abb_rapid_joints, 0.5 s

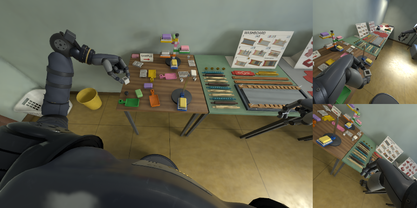R joints 41 103 -43 123 90 -47 12, 426 -401 1101, 1 0 -100, 97 26 1, 10, tips 15 34 124, 24 59 125, 6 59 126, -10 40 66, -22 39 59. L joints 14 48 18 118 102 -94 22, 389 257 1148, -31 -63 -71, -89 45 -1, 7, tips 15 -32 124, 15 -63 125, 7 -45 63, -10 -42 56, -22 -41 51. Torso joints 770. Base. Head 18 57. Camera 111 21 1468, 52 17 -84, 31 -95 0
T_ROB_R: MoveAbsJ [40.6,102.9,-42.7,123.1,89.7,-46.9,12.4], vmax, fine, tool0;
T_ROB_R: g_MoveTo 9.9;
T_ROB_R: Set_thumb [14.7,34.4,124.4];
T_ROB_R: Set_index [24.1,59.3,125.3];
T_ROB_R: Set_middle [6.0,59.3,125.7];
T_ROB_R: Set_ring [-10.1,40.4,66.0];
T_ROB_R: Set_little [-21.7,39.3,59.2];
T_ROB_L: MoveAbsJ [13.6,47.6,18.0,118.3,102.4,-94.0,22.4], vmax, fine, tool0;
T_ROB_L: g_MoveTo 7.1;
T_ROB_L: Set_thumb [15.1,-31.7,123.9];
T_ROB_L: Set_index [15.2,-62.8,125.0];
T_ROB_L: Set_middle [6.8,-44.8,62.6];
T_ROB_L: Set_ring [-10.3,-42.3,56.2];
T_ROB_L: Set_little [-21.8,-41.4,51.0];
Set_torso [770.3];
Set_base [0.0,0.0,0.0];
Set_head [18.0,57.4];

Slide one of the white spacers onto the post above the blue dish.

T_ROB_R: MoveAbsJ [40.6,102.8,-42.6,123.0,89.8,-47.1,12.4], vmax, fine, tool0;
T_ROB_R: Set_thumb [14.8,34.4,124.4];
T_ROB_R: Set_index [24.1,59.4,125.3];
T_ROB_R: Set_ring [-10.1,40.4,66.2];
T_ROB_R: Set_little [-20.9,39.1,58.9];
T_ROB_L: MoveAbsJ [13.7,47.6,17.9,118.2,102.5,-94.0,22.4], vmax, fine, tool0;
T_ROB_L: g_MoveTo 0.0;
T_ROB_L: Set_thumb [16.0,-51.7,116.9];
T_ROB_L: Set_index [18.6,-43.0,118.0];
T_ROB_L: Set_middle [6.8,-44.9,62.7];
T_ROB_L: Set_ring [-10.5,-42.5,56.1];
T_ROB_L: Set_little [-21.1,-40.7,51.4];
Set_base [132.1,0.0,0.0];
